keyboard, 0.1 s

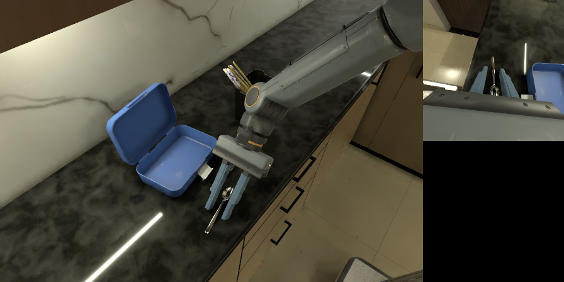R 21 652 405, -38 76 -52, -81 0 59, 36. Camera 1531, 0 72 69, 100 -1 0

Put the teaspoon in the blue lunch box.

> f2
